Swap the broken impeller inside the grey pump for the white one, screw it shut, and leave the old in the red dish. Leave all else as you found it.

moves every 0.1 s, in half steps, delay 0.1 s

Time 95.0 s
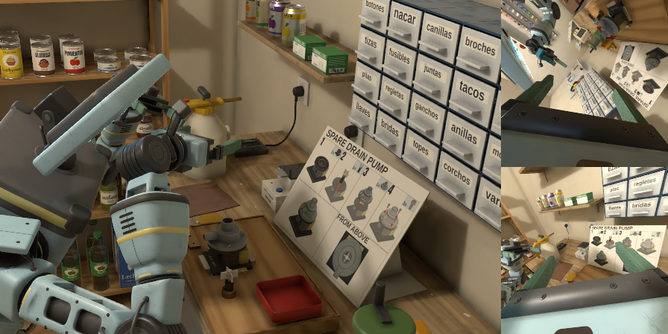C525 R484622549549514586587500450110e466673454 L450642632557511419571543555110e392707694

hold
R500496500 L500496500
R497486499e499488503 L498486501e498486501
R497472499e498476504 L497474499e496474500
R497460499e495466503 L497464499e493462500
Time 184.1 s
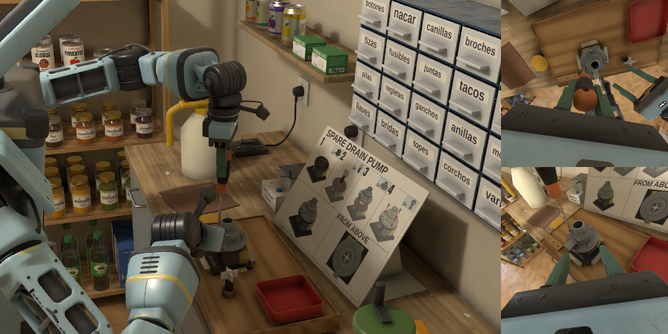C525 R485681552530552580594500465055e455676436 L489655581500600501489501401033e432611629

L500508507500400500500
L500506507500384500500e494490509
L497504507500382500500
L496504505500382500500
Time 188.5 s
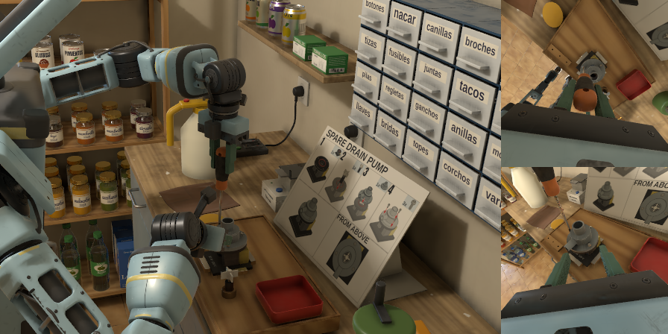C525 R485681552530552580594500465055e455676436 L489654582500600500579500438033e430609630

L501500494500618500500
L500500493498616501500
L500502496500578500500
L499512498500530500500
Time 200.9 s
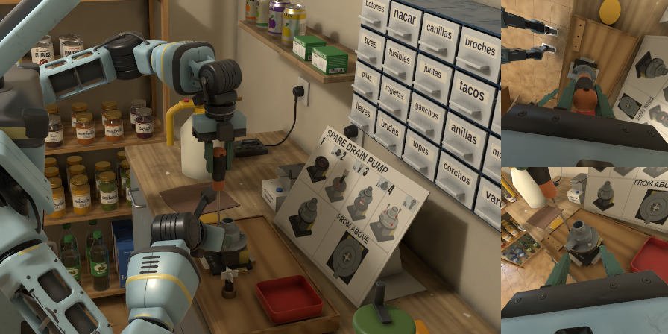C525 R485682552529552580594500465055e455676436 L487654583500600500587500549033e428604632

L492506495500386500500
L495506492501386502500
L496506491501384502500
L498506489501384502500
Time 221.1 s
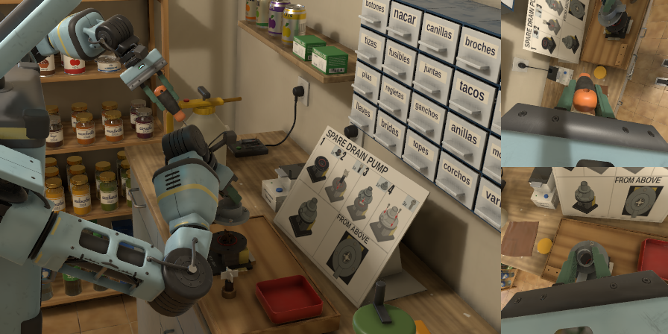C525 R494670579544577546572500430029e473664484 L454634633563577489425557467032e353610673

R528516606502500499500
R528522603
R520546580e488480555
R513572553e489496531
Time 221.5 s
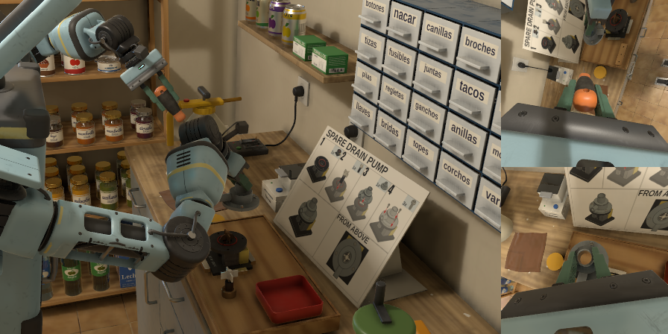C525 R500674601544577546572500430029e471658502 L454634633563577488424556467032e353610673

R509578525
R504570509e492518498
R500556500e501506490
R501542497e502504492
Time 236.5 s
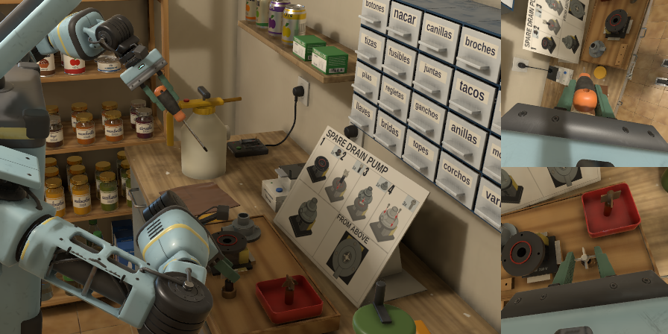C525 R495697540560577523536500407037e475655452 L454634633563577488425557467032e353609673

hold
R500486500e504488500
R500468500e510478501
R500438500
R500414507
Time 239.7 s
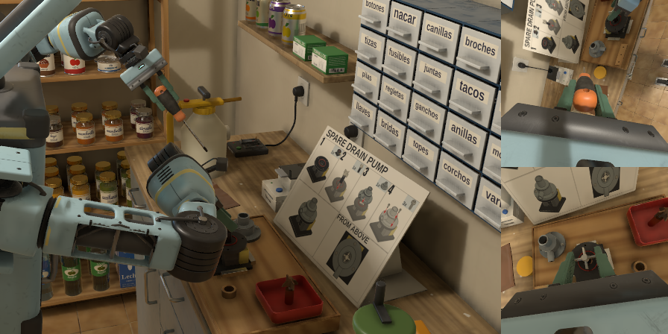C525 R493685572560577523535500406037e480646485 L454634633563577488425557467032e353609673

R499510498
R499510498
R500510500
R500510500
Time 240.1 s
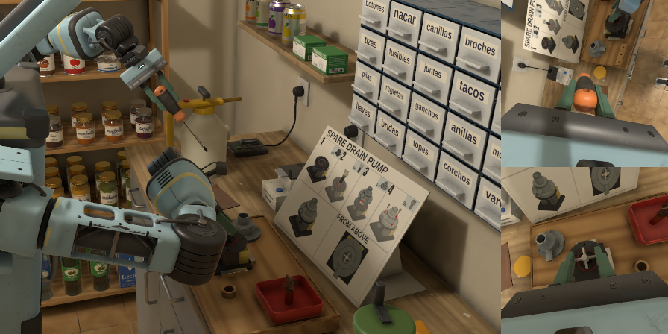C525 R493687572560577523535500406037e480647485 L454634633563577488425557467032e353609673

R500510500
R500510500
R500510500
R500510500
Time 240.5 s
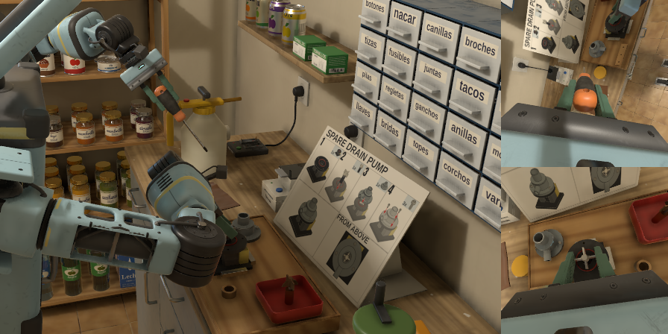C525 R493690572560577523535500406037e479649485 L454634633563577488425557467032e353609673

R500510500
R500508500
R500506500
R500506500
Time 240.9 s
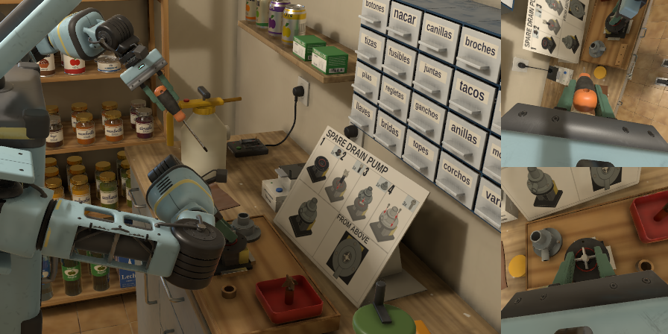C525 R493692572560577523535500406037e479650485 L454634633563577488425557467032e353609673

R500506500
hold
R500500500
hold
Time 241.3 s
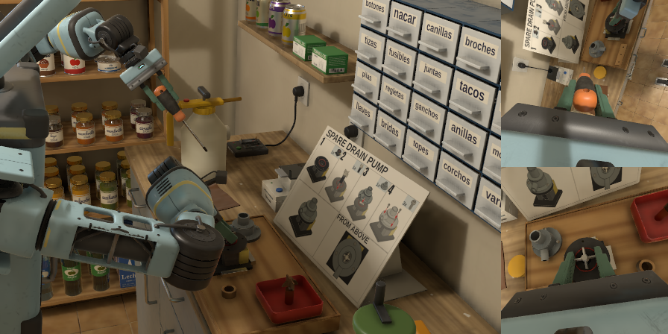C525 R493692572560577523535500406037e479650485 L454634633563577488425557467032e353609673

hold
hold
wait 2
R500500500500500500519
hold
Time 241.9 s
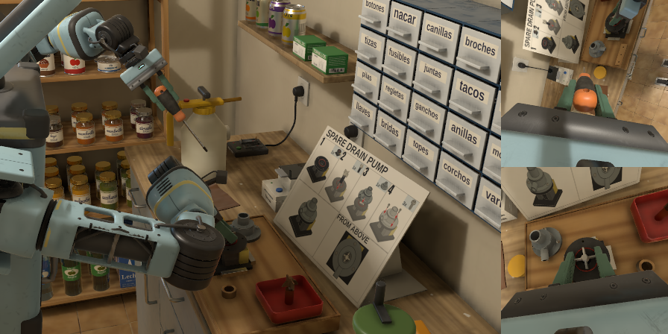C525 R493692572560577523535500406037e479650485 L454634633563577488425557467032e353609673

hold
hold
hold
R493492497
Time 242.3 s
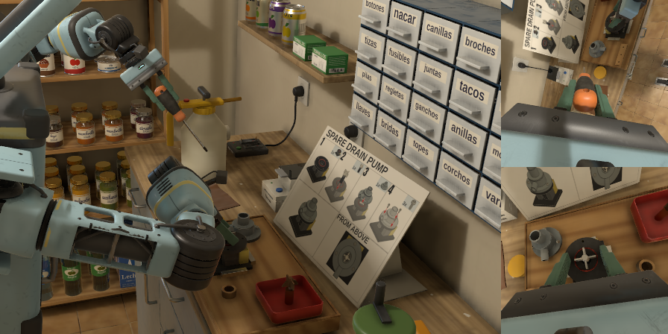C525 R493692572560577523535500406056e479650485 L454634633563577488425557467032e353609673

R484480494
R472458497500498500500
R464442504500492500500
R485454536499476498500
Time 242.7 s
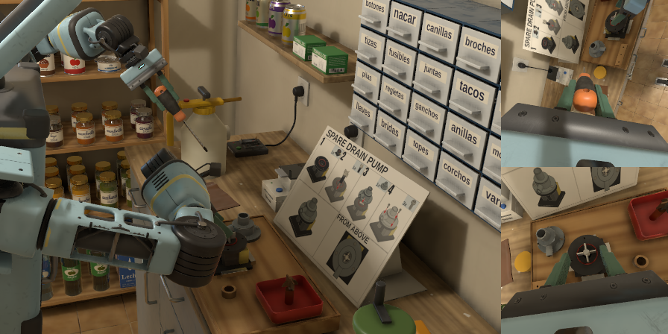C525 R489686572559577524537501407056e480648485 L454634633563577488425557467032e353609673

R517480575497460499500
R536502596498450501500
R542510599500448500500
R533526584502464499500
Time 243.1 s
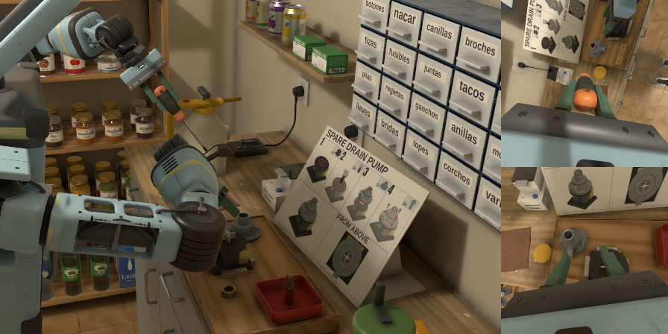C525 R491682585552577537559499419056e480644489 L454634633563577488425557467032e353609673

R520540564
R507542541500496500500
R504530524
R504514509
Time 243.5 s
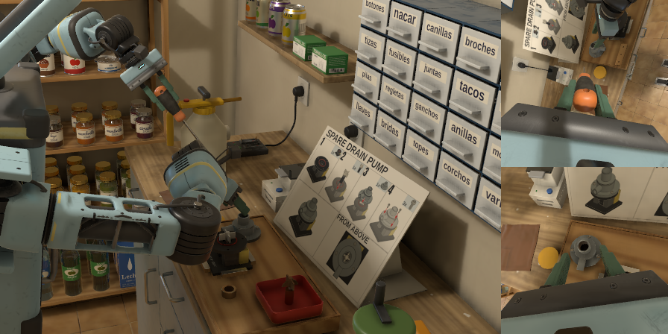C525 R496689600545577545572499430056e477646498 L454634633563577488425556467032e353609673

R501506502
hold
hold
hold
hold
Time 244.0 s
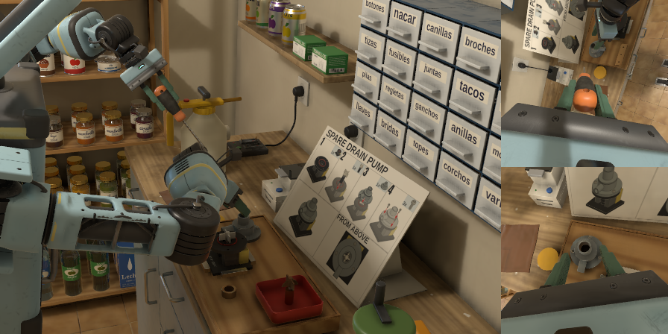C525 R496691601545577546572499430056e476647499 L454634633563577488425557467032e353609673

R506510506
R512520511
R514526515501500502500
R515526516
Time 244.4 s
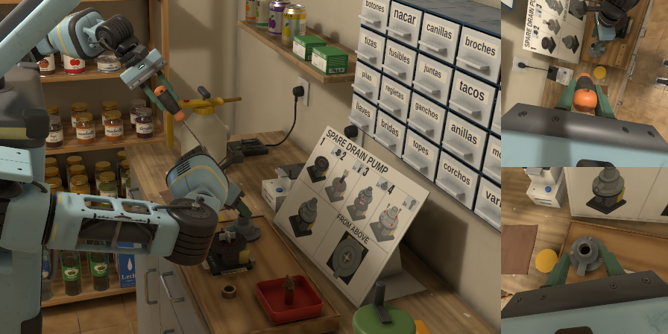C525 R498694603545577546572500430056e476648500 L454634633563577488425557467032e353609673

R513524513
R509520511
R507514507
R506508506
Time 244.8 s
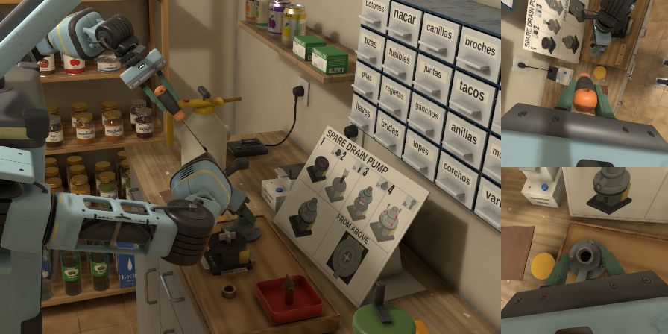C525 R501699605544577546572500430056e474650503 L454634633563577488425557467032e353609673

hold
hold
R500500500500500500460
R500500500500500500460
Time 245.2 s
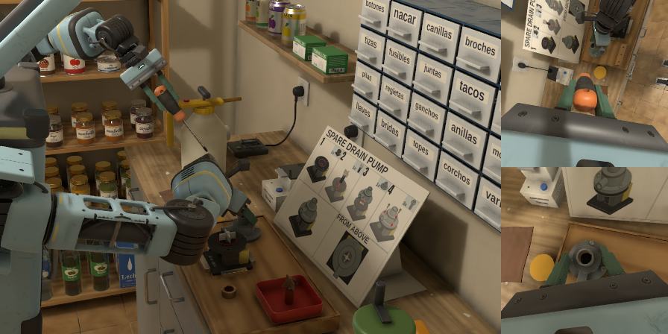C525 R501699606545577546572500430056e473650504 L454634633563577488425557467032e353609673

R500500500500500500460
R498500501500500500467
hold
hold
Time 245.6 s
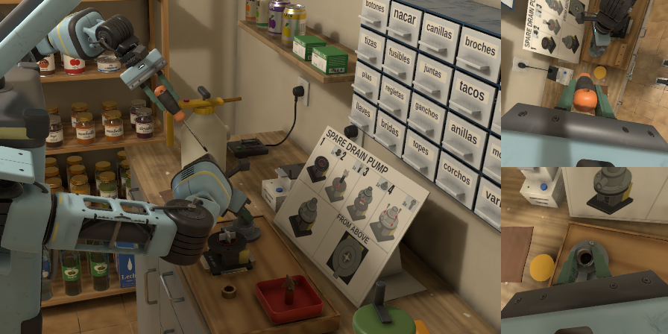C525 R501699606545577546571500430029e473650504 L454634633563577488425557467032e353609673

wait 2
R500498500
R500494500
R502490499
R502486499
R499476498
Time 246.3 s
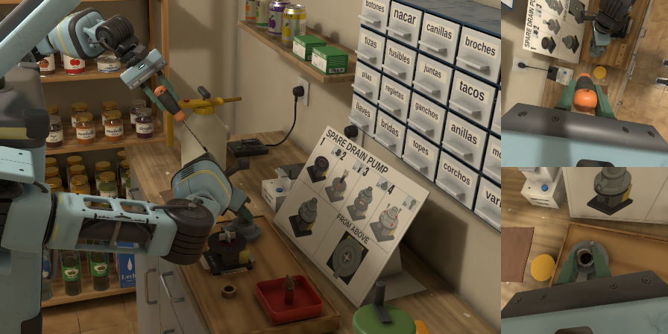C525 R501698606545577546571500430029e474650504 L454634633563577488425557467032e353609673

R497460499
R500442500e511466498
R500428500e512458497
R498414489e516454487
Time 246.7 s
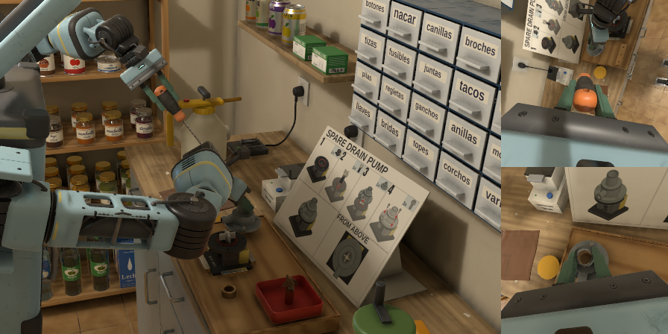C525 R501692606545577546572500430029e475645503 L454634633563577488425557467032e353609673

R493412474e519456474
R485436440e525472443
R478468410e526490414
R476488399e522502405
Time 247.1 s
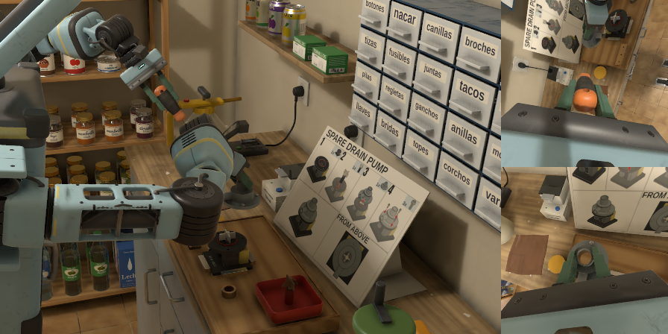C525 R499673599545577546572500430029e479637497 L454634633563577488425557467032e353609673

R475494402e515504409
R477504417e510506422
R483506437500500500500e503504438
R491518463
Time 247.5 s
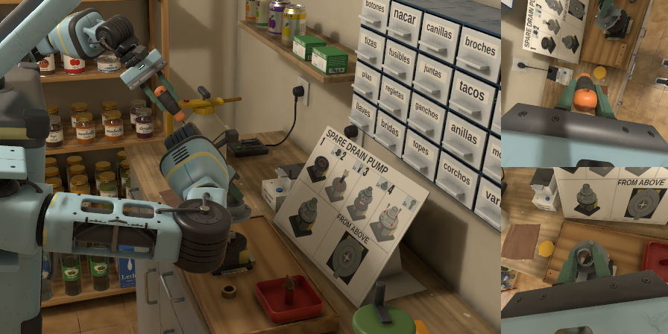C525 R495671580545577546572500430029e483637478 L454634633563577488424556467032e353610673

R495530482
R498528494
R502514499
R500506500
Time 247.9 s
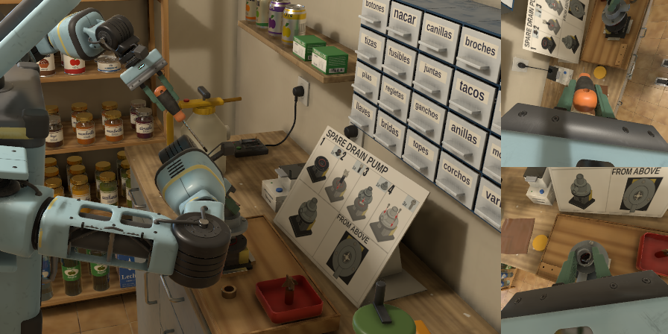C525 R493675573545577546572500430029e483640472 L454634633563577488424556467032e353609673

hold
hold
hold
R500502500
R500504500
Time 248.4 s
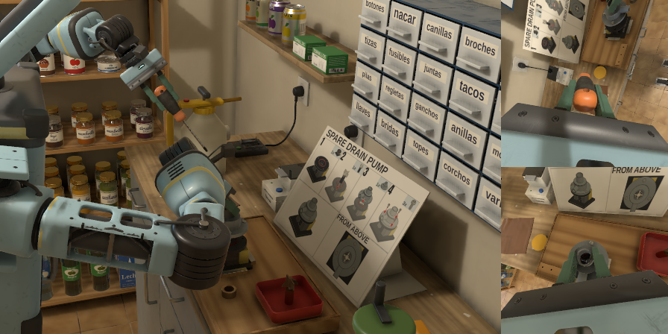C525 R493676573545577546572500430029e482640472 L454634633563577488425557467032e353609673

R500506500
R499508503
R499508503
R500510500
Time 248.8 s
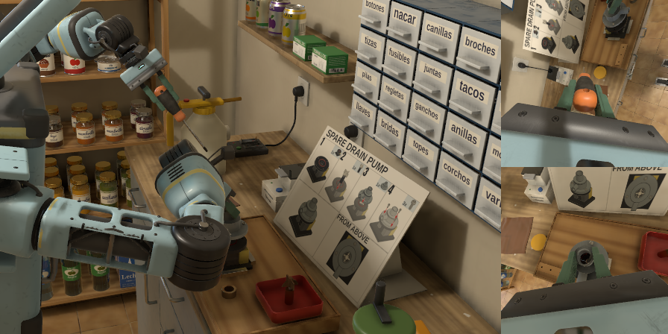C525 R493678573545577546572500430029e482641472 L454634633563577488425557467032e353609673

R500510500
R500510500
R500510500
R500510500
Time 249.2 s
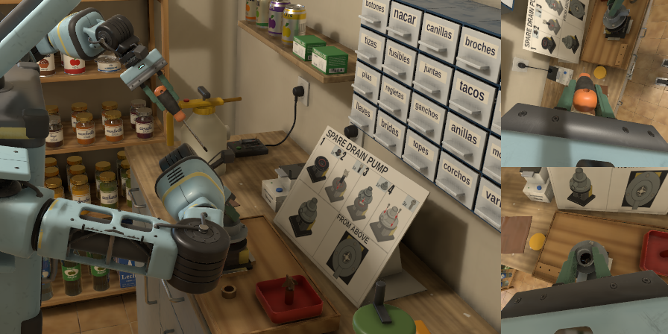C525 R493680573545577546572500430029e482642472 L454634633563577488425557467032e353609673

R500510500
R500510500
R500508500
R500506500
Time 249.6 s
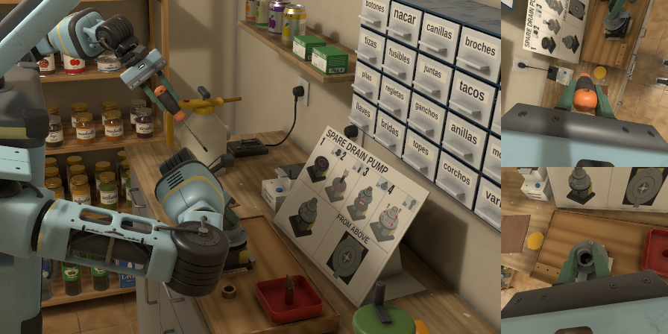C525 R493682573545577546572500430029e482644472 L454634633563577488425557467032e353609673

hold
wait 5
R499502498
hold
R499504498
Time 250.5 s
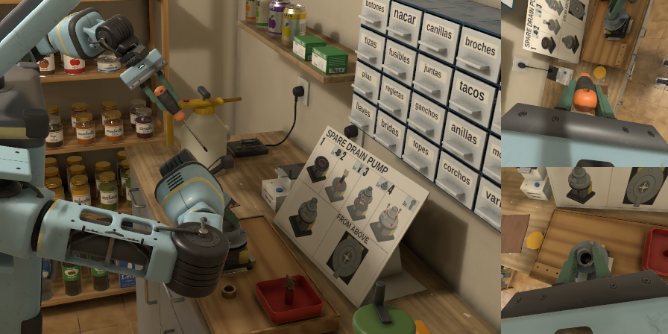C525 R493683573545577546572500430029e482644472 L454634633563577488425557467032e353609673

R499504498
R500506500
R500506500
R500508500
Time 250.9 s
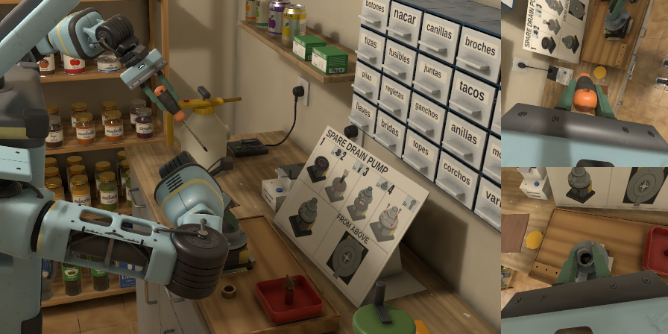C525 R492684573545576546572500430029e481645472 L454634633563577488425557467032e353609673

R500508500
hold
R500502500
hold
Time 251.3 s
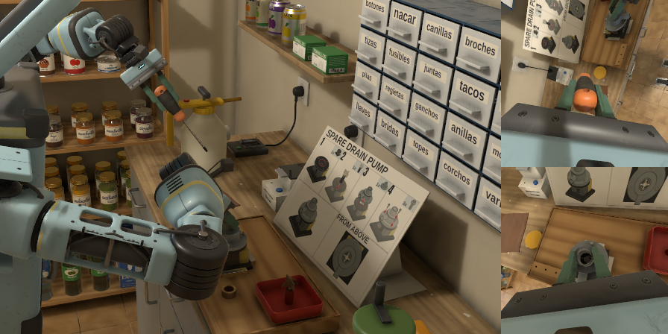C525 R492685573545577546572500430029e481645472 L454634633563577488424556467032e353609673

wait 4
R500500500
hold
hold
hold
R500500500500500500527
hold
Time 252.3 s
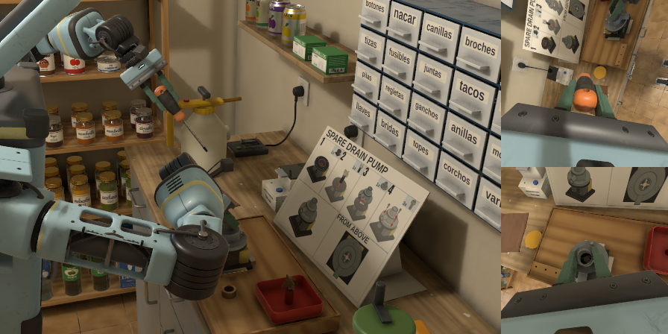C525 R492685573545577546572500430029e481645472 L454634633563577488425557467032e353609673

hold
hold
R498496497 L505500492501500502500
R492488491 L514504474504502509500
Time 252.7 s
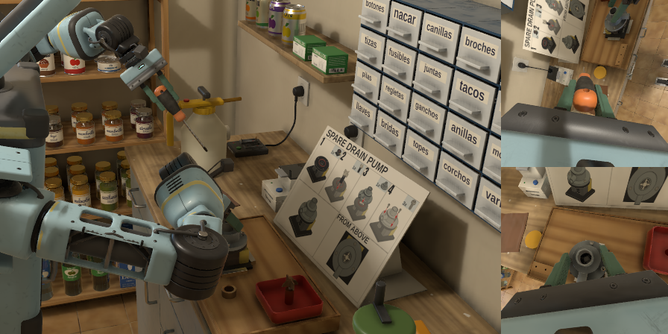C525 R492685573545577546572500430056e481645472 L454634633563577488425557467032e353609673

R485476481502498499500 L531508452506504520500
R476464463503494498500 L546512427510504530500
R473466451508486495500 L555516412511506536500e639422453
R480488446517474489500 L557518408511506536500
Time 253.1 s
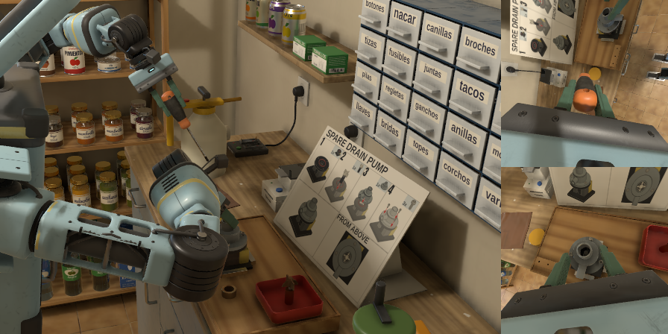C525 R490681570544576547573500431056e482643467 L459635626554584490418549470032e369600670

R487512447524462485500 L559522410510506534500
R489524445525458484500 L559526410508508535500
R489522450524462485500 L558526413508508535500
R491516460518470488500 L557528418507506533500
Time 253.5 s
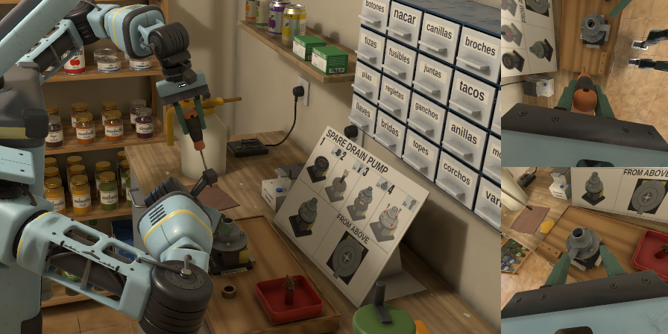C525 R486680559538565566586502449056e475646442 L472640606528596495406526477032e400589654

R493510474512480492500 L552530426506506527500
R497504488505490497500 L541530438505506518500
R499502498 L531526452503504512500
L519522464502502506500
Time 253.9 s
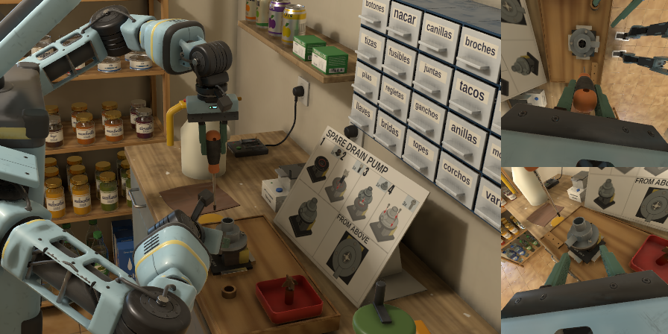C525 R484683550528553580594500467056e469646430 L485647587503600499401503483032e422591634

L512518474501502502500
L505512482500502500500
L502506489
hold
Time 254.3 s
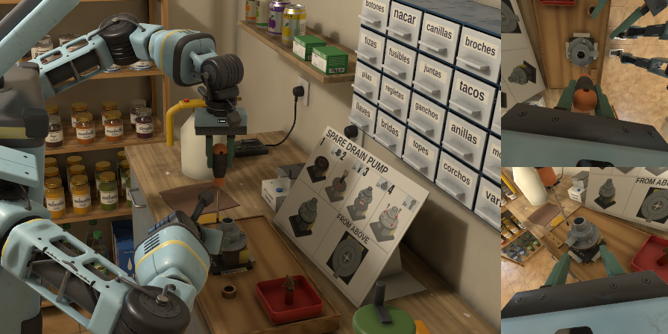C525 R484683551528553580594500467056e469646430 L488651581500600500401500485032e427593627

hold
hold
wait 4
L502506499
L503512498
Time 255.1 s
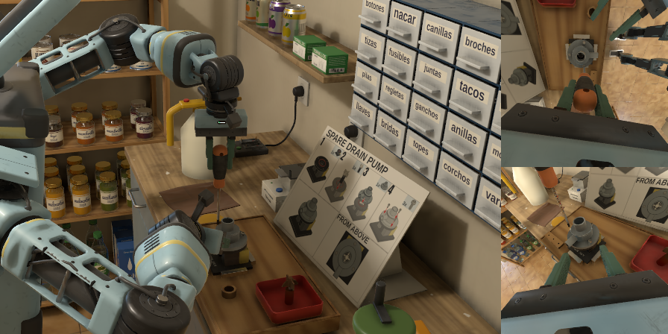C525 R484683551528553580594500467056e469646430 L488651580500600500401500485032e427593626

L503516498
L502516499
hold
hold
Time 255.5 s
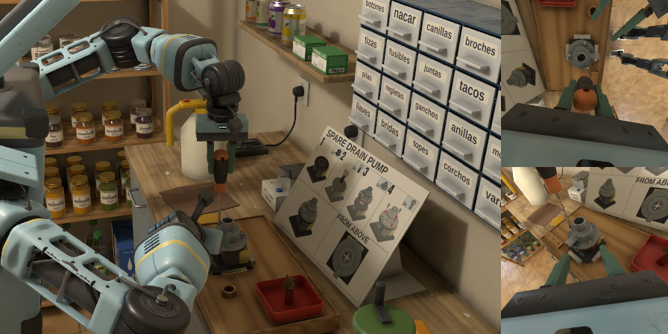C525 R484683551528553580594500467056e469646430 L488654580500600500401500485032e428594626

L500506500
hold
L500506500498510501500
L497508499498550501500
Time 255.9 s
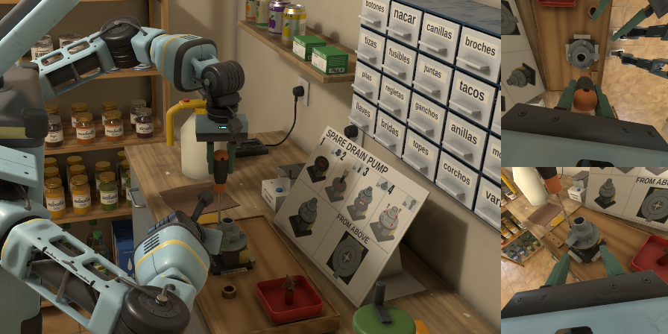C525 R484683551528553580594500467056e469646430 L488654580500600501401500486032e428594626

L496508500497594499500e499512510
L497510502497616499500e500516512
L497510502497618499500
L498510504497620499500
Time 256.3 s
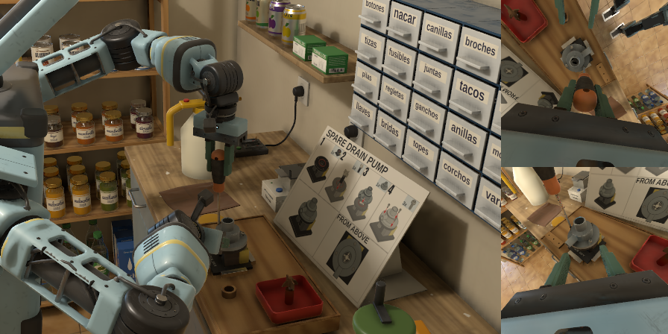C525 R484683551528553580594500467056e469646430 L488654580500600500410500543032e428596627

L499510503497620499500
L500510504497620499500
L500510504497620499500
L502510503497616499500
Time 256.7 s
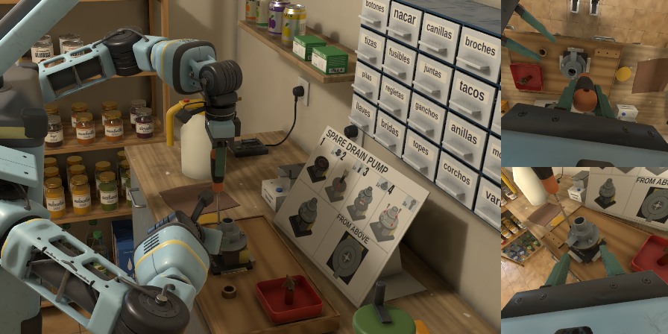C525 R484683551528553580594500467056e469646430 L487654581499600500477499597032e429601629

L504510502497614499500
L504510502497614499500e500512507
L504510502497614499500
L506510501497616499500
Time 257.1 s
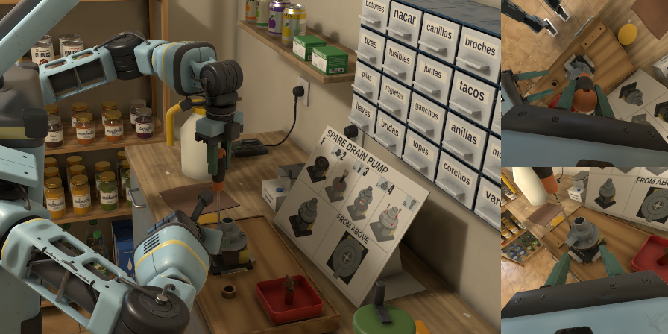C525 R484683551528553580594500467056e469646430 L487654582499600501567500574032e429603630

L506510501497614499500
L507510500497614499500
L506510498497616499500
L506510498497614499500
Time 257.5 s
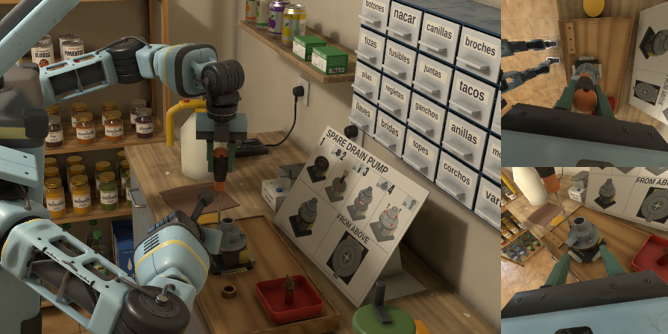C525 R484683551528553580594500467056e469646430 L488654582499600501600501509032e430606630

L505510497497614499500
L504510495497616499500e501510502
L504510495497618499500e501508502
L504510495496620500500
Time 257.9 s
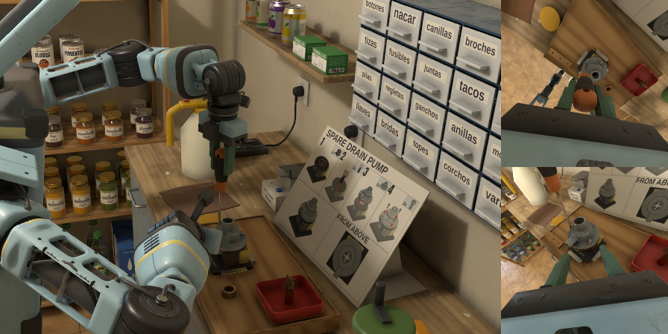C525 R484683551528553580594500467056e469646430 L489654582500600501571501430032e431608630

L503510493496620500500
L501510494497592499500
L500510496497546499500
hold
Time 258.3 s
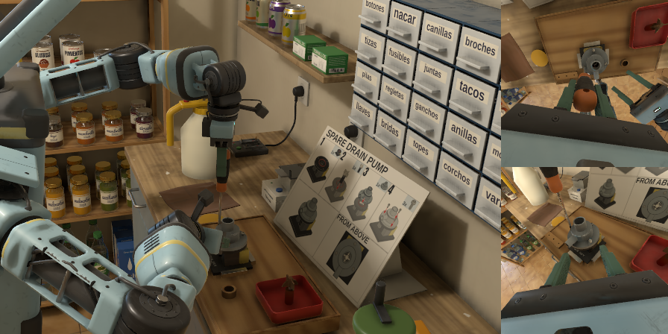C525 R484683551528553580594500467056e469647430 L489654581500600501495501400032e431610629

hold
L502504499
L502498499497492499500
L500496500497450499500
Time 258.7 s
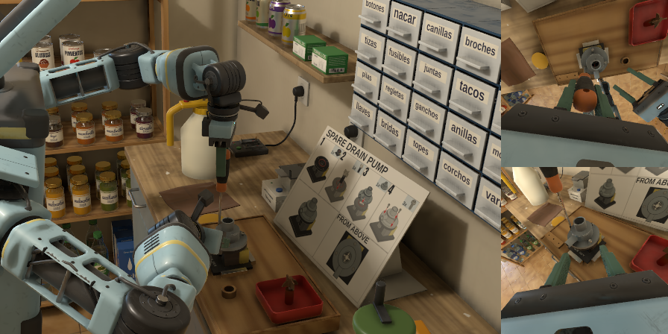C525 R484683551528553580594500467056e469647430 L489654581500600501493501400032e431610629

L501496502499406498500
L499498503500386500500
L499500503500384500500
L498500504500386500500e495486503
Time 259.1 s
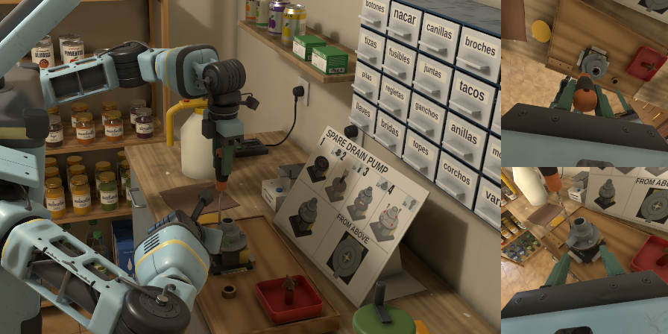C525 R484683551528553580594500467056e469646430 L489654581500600500559500419032e431609630

L498500504500386500500
L497500502500386500500
L496502500500386500500
L497502499500388500500
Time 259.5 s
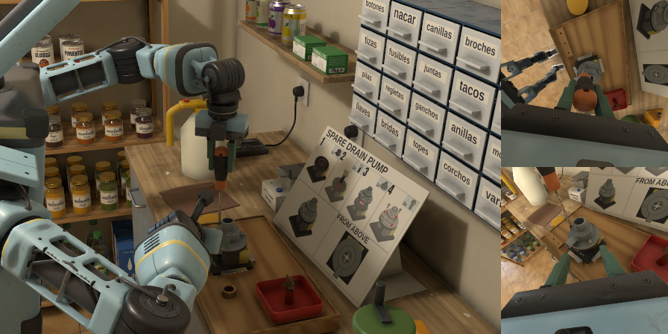C525 R484683551528553580594500467056e469646430 L488654582500600500600500492032e430606630

L497502499500388500500
L496502498501388502500
L496502498501386502500e498482497
L496502498503388501500
